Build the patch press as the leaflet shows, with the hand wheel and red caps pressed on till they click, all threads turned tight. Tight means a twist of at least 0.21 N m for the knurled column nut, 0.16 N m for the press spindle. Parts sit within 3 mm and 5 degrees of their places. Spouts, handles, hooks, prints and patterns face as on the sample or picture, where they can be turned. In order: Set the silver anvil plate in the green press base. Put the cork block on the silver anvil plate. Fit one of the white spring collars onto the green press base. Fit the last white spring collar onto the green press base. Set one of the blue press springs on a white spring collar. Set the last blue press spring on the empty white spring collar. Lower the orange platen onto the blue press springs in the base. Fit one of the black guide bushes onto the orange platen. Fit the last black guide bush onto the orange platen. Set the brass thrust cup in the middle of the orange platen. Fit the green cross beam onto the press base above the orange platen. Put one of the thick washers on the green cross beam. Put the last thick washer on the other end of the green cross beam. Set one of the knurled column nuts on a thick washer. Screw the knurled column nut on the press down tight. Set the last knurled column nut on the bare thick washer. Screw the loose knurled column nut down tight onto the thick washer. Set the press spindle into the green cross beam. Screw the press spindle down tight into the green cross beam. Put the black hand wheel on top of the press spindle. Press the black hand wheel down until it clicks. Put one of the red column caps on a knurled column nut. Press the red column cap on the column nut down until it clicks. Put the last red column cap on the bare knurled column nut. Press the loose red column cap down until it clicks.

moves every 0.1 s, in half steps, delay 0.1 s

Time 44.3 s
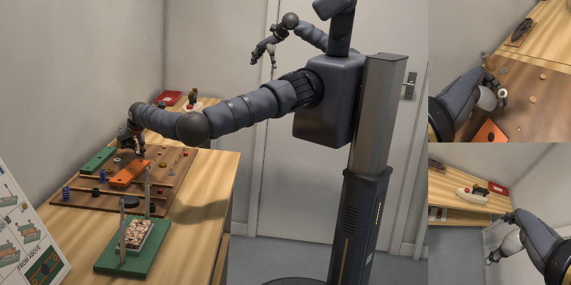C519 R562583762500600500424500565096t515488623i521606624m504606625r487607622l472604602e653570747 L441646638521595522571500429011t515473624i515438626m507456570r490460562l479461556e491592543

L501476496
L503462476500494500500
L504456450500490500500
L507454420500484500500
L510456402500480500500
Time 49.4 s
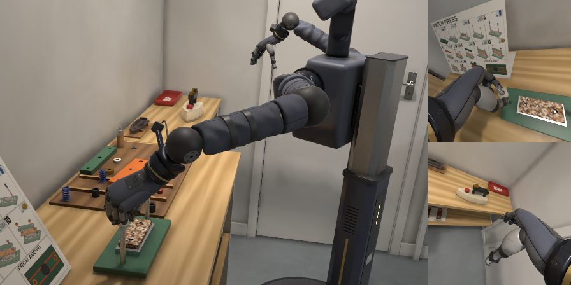C519 R562583762500600500424500565096t515488623i521606624m504606625r487607622l472604602e653570747 L457622469487595528591500542011t516473624i516438626m507456568r490458560l479460554e555562500

L500556500
L500560500e491528498
L500562500e490526499
L500558500
L500552500
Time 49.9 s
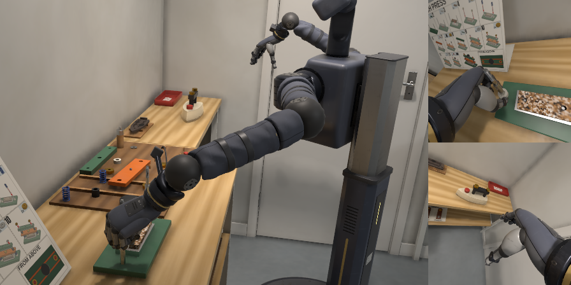C519 R562583762500600500424500565096t515488623i521606624m504606625r487607622l472604602e653570747 L457637468487595528591500542011t516473624i516438626m507456568r490458560l479460554e553570499

L500538500
L501526499
L503518500
L501512501
L500506500
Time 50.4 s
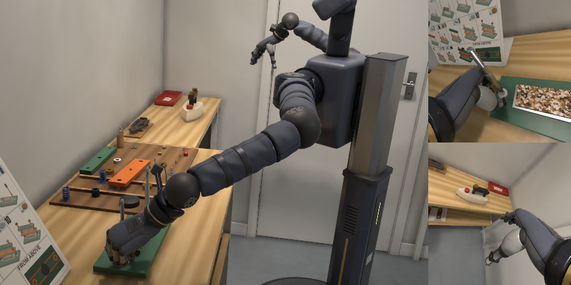C519 R562583762500600500424500565096t515488623i521606624m504606625r487607622l472604602e653570747 L457644469487595528591500542011t516473624i516438626m507456568r490458560l479460554e552574499

hold
Lr500501500
hold
Lt500496499
Lt500499500i500501500r500499500
Lt500501500i500499500r500499500
L500500500t500502500i500497500
L500498500t500503500i500496500
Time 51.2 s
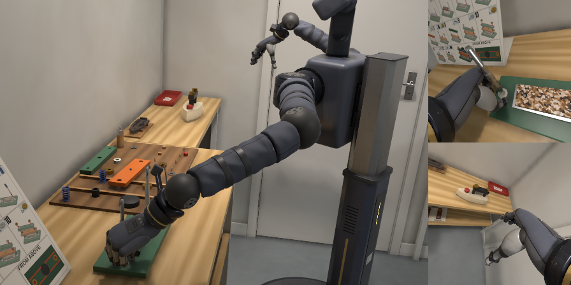C519 R562583762500600500424500565096t515488623i521606624m504606625r487607622l472604602e653570747 L457644468487595528591500542013t516474625i516437626m507456568r490458560l479460554e552574499

L500490500t500504500i500495500
L500476500t500508500i500489500m500500502r500500502l500500502
L501450501t499505500i499491500l500501504
L501424501m500500505
L500404500r499500502l501501503
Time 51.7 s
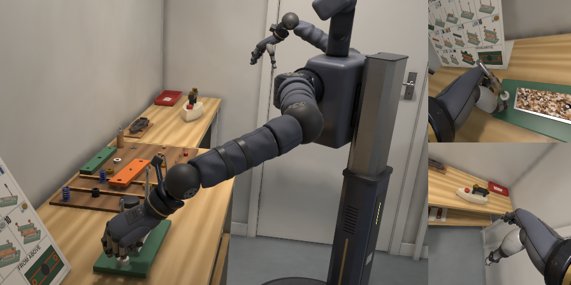C519 R562583762500600500424500565096t515488623i521606624m504606625r487607622l472604602e653570747 L457637468487595528591500543025t516481625i515426626m507456570r490458562l478460557e553571499

L500394500m500500504l500500502e510446504
L500396500r500500502e510448507
L500406500r500500502l500500501e505454507
L499422501e505466507
L497440506501502501500r500501501e503474505
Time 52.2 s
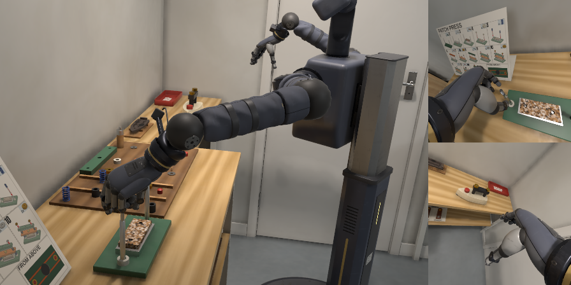C519 R562583762500600500424500565096t515488623i521606624m504606625r487607622l472604602e653570747 L457609469487595528590500543026t515482625i515425626m507456574r490458565l478461560e556556500

L494462527500508500500r500501501
L490480550500516500500
L483494579500524500500r500501501
L478500596500530500500
L477508606500534500500
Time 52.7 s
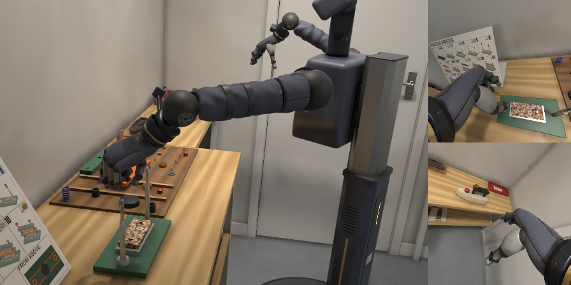C519 R562583762500600500424500565096t515488623i521606624m504606625r487607622l472604602e653570747 L454603484492595529596500527026t515482625i515425626m507456574r490460566l478461560e556553501

L476512607501534501500
L476516607501532501500e477504501
L476516605500532500500
L477518606501532499500
L476520607501532499500
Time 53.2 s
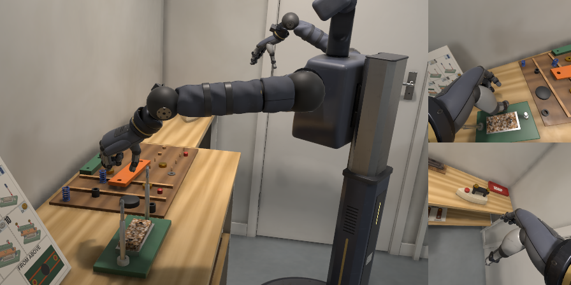C519 R562583762500600500424500565096t515488623i521606624m504606625r487607622l472604602e653570747 L448607513501595531600500496026t515482625i515425626m507456574r490460566l478461560e550554501

L477522606500532500500
L477522606500532500500
L477522606501532501500
L476524605501532501500
L476524605500532500500
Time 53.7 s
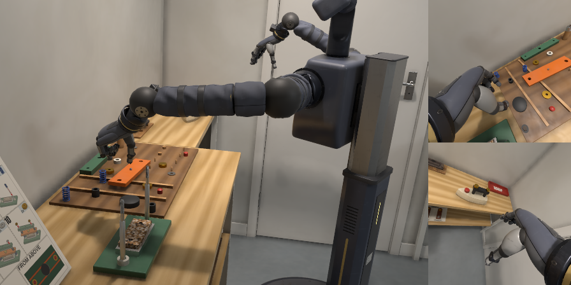C519 R562583762500600500424500565096t515488623i521606624m504606625r487607622l472604602e653570747 L442614542510595529594500467026t515482625i515425626m507456574r490460566l478461560e537559504

L477526606500532500500
L479526605500532500500
L479526605500532500500
L477528603500532500500
L476530605500532500500
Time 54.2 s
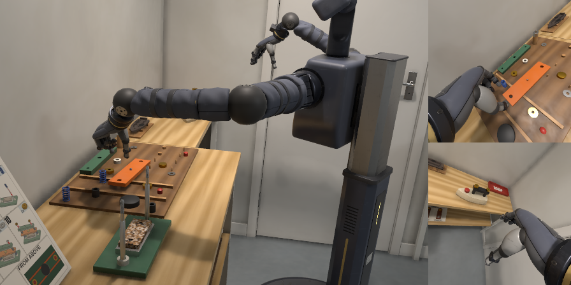C519 R562583762500600500424500565096t515488623i521606624m504606625r487607622l472604602e653570747 L436621570518595524580500440026t515482625i515425626m507456574r490460566l478461560e518566512

L479530605500530500500
L479532605501530501500
L478534602501532501500
L478534602500530500500
L478536599500528500500
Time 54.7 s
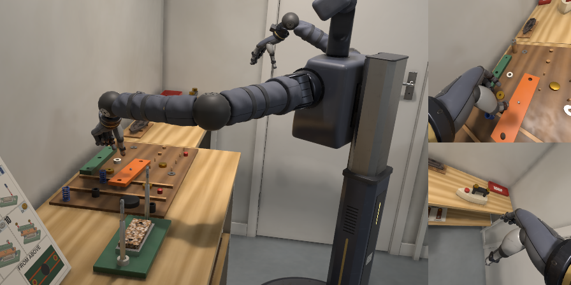C519 R562583762500600500424500565096t515488623i521606624m504606625r487607622l472604602e653570747 L430630598525595518559500420026t515482625i515425626m507456574r490460566l478461560e499576528

L481538593500528500500
L484538577500524500500
L489534557500516503500
L493528534500510503500
L497520516
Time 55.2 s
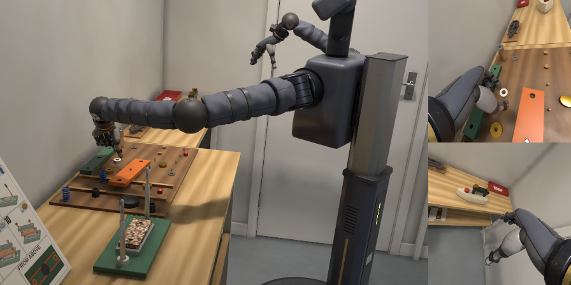C519 R562583762500600500424500565096t515488623i521606624m504606625r487607622l472604602e653570747 L427639616528595513543500410026t515482625i515425626m507456574r490460566l478461560e488584546

hold
L500502500500500500500
hold
hold
L497506503
L495516506
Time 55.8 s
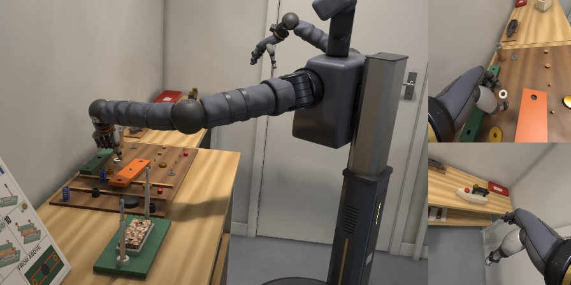C519 R562583762500600500424500565096t515488623i521606624m504606625r487607622l472604602e653570747 L426641617528595513543500409026t515482625i515425626m507456574r490460566l478461560e488585547

L496524504e495502512
L497526503
L500520500
L500514500
hold
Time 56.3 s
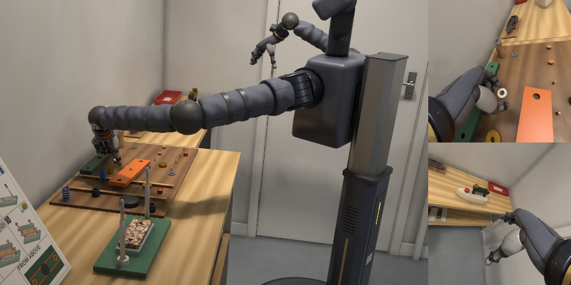C519 R562583762500600500424500565096t515488623i521606624m504606625r487607622l472604602e653570747 L426646617528595513543500410026t515482625i515425626m507456574r490460566l478461560e487586549

hold
hold
Li500500499
hold
L500502500
hold
Lt499499499
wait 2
Lt499496500i500503500
Lt500496501
Li500504501
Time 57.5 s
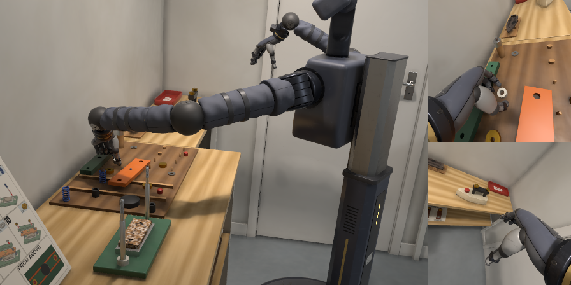C519 R562583762500600500424500565096t515488623i521606624m504606625r487607622l472604602e653570747 L426647617528595513543500410024t515480624i515426625m507456574r490460566l478461560e487586549

Lt500496500i500504500
Lt500495500i500504500
Lt500494500i500506500
hold
Lt500494500i500505500
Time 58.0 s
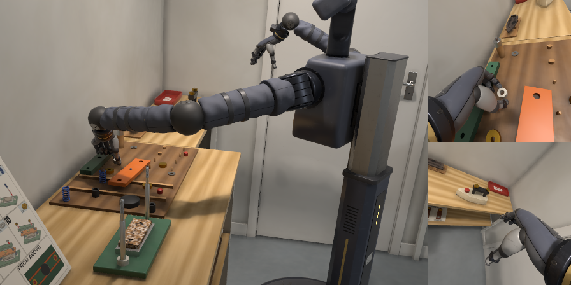C519 R562583762500600500424500565096t515488623i521606624m504606625r487607622l472604602e653570747 L426646617528595513543500410016t516476625i515434626m507456574r490460566l478461560e487586549

Lt499494500i500506500
Lt499494500i500506500
Lt499497499i500501500
Lt500493498i501505498m500500499r500500499l501500499
Lt500488497i501509497m500500497r500500497l501500497
Lt500487497i501510497
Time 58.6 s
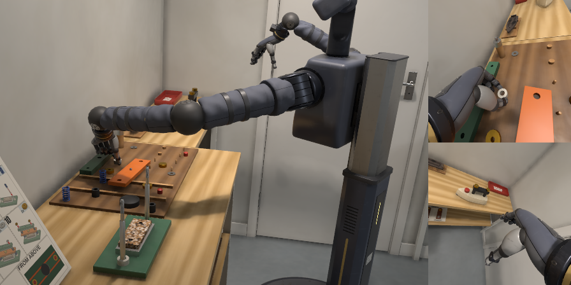C519 R562583762500600500424500565096t515488623i521606624m504606625r487607622l472604602e653570747 L426646617528595513543500410012t516473625i515437626m507456574r490460566l479461560e487586549

Li502510497m500500497r500500497
Lm500500497r500500497l501500497
Lm500500497
L500492500m500500497r500500497
L501478496m500500497r500500497l500500498
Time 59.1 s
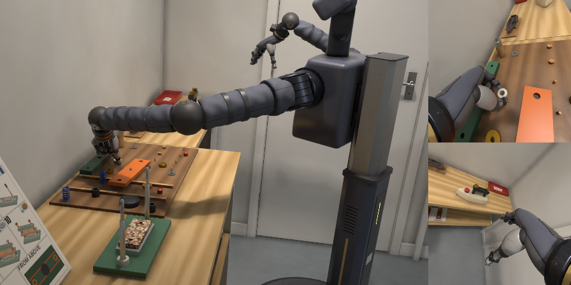C519 R562583762500600500424500565096t515488623i521606624m504606625r487607622l472604602e653570747 L426646617528595513543500409010t516472625i516438625m507456569r490460561l479461555e487586549

L506460481500498500500t501490497i501509497m500500497l500500498
L514450461500494500500t501493498i500506498m500500497r500499498l500499498
L524444438500490500500t501494499i500505499l500499500
L531442420501488499500m500500501r499498500
L534446412501488499500i501506499r500499501
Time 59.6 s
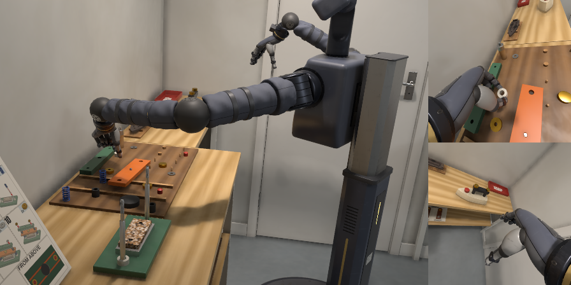C519 R562583762500600500424500565096t515488623i521606624m504606625r487607622l472604602e653570747 L428636610527595514546500411011t516472625i515437625m507456565r490460558l479460553e491581540

L535450410500488500500t500493498i501508498
L535454410500488500500t500492498i501509498m499500500r500499500
L536456409501486499500t500491497i501510497m499500499r500499499l500499499
L535458408501486499500t500492498i501509498m500500498r499499498
L535458408499486499500t500493499i501507498m500500499r500500499e568470448
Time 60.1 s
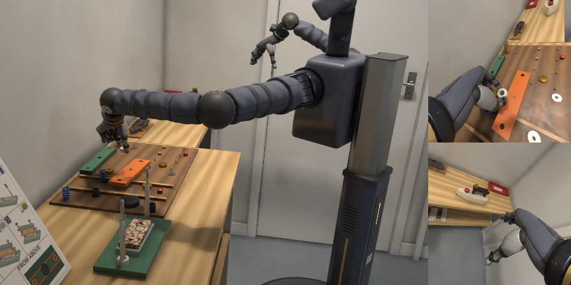C519 R562583762500600500424500565096t515488623i521606624m504606625r487607622l472604602e653570747 L438622583525595518558500419010t516472624i515437626m506456566r490458558l478459553e510569517

L536460406499488499500t501494499i501505498m500500501r500500501l500500501e567474455
L536462406501488499500l501501501e569478460
L536464406501486499500m500500502l501501502
L536466406500486500500r500501501
L536468403499486499500
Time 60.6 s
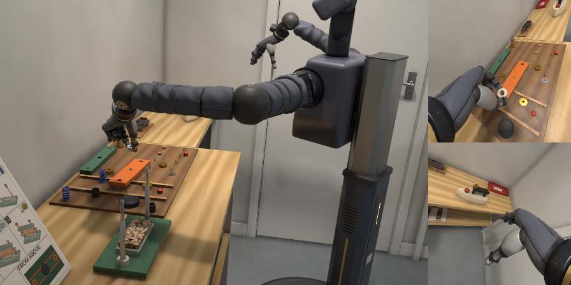C519 R562583762500600500424500565096t515488623i521606624m504606625r487607622l472604602e653570747 L448611558522595521568501427011t516472625i515437625m506456567r490458559l479460554e529563506

L536468403499486499500
L536470403500486500500
L537472405500486500500
L536478406499486499500
L534482412499488499500
